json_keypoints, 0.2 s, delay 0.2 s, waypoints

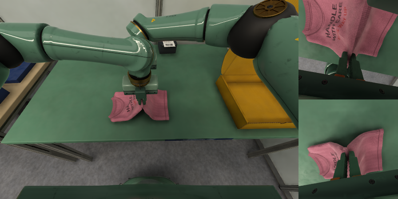R 553 27 123, 0 1 -100, 3 -100 -1, 7. L 426 28 123, 0 0 -100, 4 -100 0, 7. Base. Head 0 54. Camera 164 0 502, 58 0 -81, 0 -100 0
{"right": {"points": [553.0, 26.7, 242.7, 553.0, 40.8, 122.8, 553.8, 14.1, 122.7]}, "left": {"points": [426.2, 28.3, 242.5, 427.0, 14.9, 122.5, 425.9, 41.7, 122.5]}, "base": [0.0, 0.0, 0.000], "head": [-0.002, 0.949]}

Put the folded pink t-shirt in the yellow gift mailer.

{"right": {"points": [552.5, 26.9, 263.1, 552.5, 40.2, 143.2, 553.6, 14.8, 143.1]}, "left": {"points": [426.6, 26.8, 264.0, 426.5, 17.3, 144.0, 425.8, 37.3, 144.1]}, "head": [-0.005, 0.948]}
